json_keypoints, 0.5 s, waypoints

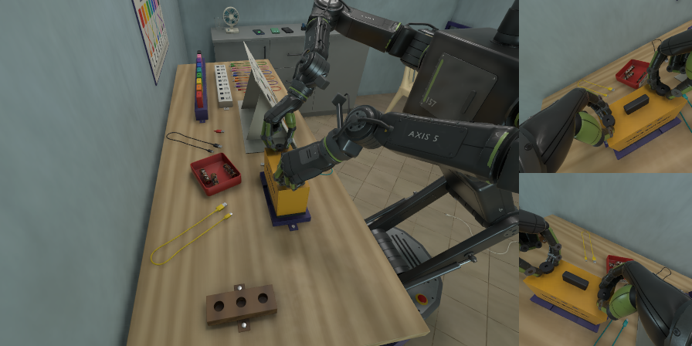R 509 -68 139, -2 31 -95, 100 2 -2, 18, tips 15 31 124, 24 63 125, 6 65 124, -10 41 58, -21 40 53. L 509 70 139, -3 -29 -96, -100 9 0, 18, tips 15 -31 124, 24 -65 125, 6 -63 124, -10 -41 60, -21 -40 55. Base. Camera 671 503 566, -13 -73 -67, -98 18 0
{"right": {"points": [511.6, -106.1, 253.0, 490.0, -68.8, 139.5, 527.8, -68.0, 138.8], "thumb": [14.6, 31.0, 123.7], "index": [23.6, 62.9, 124.5], "middle": [5.6, 64.7, 124.3], "ring": [-9.7, 40.9, 58.1], "little": [-21.3, 39.8, 52.5]}, "left": {"points": [513.1, 105.0, 253.8, 490.5, 72.0, 139.0, 528.5, 68.6, 138.9], "thumb": [14.8, -31.1, 123.8], "index": [23.6, -65.2, 125.3], "middle": [6.1, -63.3, 124.3], "ring": [-9.6, -41.1, 60.2], "little": [-21.3, -39.9, 54.7]}, "base": [0.0, 0.0, 0.000]}

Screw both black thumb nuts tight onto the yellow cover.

{"right": {"points": [483.7, -92.1, 253.7, 502.6, -58.9, 139.4, 516.7, -76.9, 138.8], "thumb": [17.7, 54.7, 114.7], "index": [21.8, 53.4, 121.6], "middle": [5.7, 52.8, 120.4], "ring": [-10.6, 42.6, 55.4], "little": [-21.4, 41.2, 50.8]}, "left": {"points": [532.3, 99.0, 254.0, 502.1, 77.1, 139.4, 520.4, 63.7, 139.4], "thumb": [16.6, -50.2, 117.3], "index": [21.9, -52.6, 121.8], "middle": [6.1, -54.9, 121.4], "ring": [-10.6, -42.5, 57.8], "little": [-21.6, -40.7, 52.6]}}
